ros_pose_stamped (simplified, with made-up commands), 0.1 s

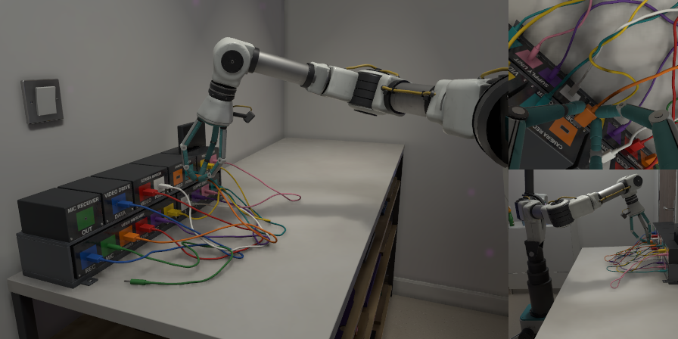R 688 -287 129, 33 -2 -94, -19 98 -9, 12, tips 0 -18 199, 6 6 197, -8 9 198. Base. Camera 199 548 393, 37 -89 -25, -93 -38 -1
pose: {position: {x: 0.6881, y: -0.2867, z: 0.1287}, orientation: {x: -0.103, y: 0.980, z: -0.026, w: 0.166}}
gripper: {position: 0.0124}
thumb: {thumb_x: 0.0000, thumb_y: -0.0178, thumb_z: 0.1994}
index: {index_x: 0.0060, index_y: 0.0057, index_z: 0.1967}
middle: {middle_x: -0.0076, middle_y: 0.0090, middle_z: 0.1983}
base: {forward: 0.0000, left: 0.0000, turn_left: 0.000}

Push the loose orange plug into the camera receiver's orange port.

pose: {position: {x: 0.6978, y: -0.2899, z: 0.1212}, orientation: {x: -0.103, y: 0.980, z: -0.028, w: 0.168}}
gripper: {position: 0.0000}
thumb: {thumb_x: 0.0000, thumb_y: -0.0058, thumb_z: 0.1961}
index: {index_x: 0.0005, index_y: 0.0003, index_z: 0.1943}
middle: {middle_x: 0.0003, middle_y: -0.0003, middle_z: 0.1944}
base: {forward: 0.0001, left: 0.0000, turn_left: 0.000}
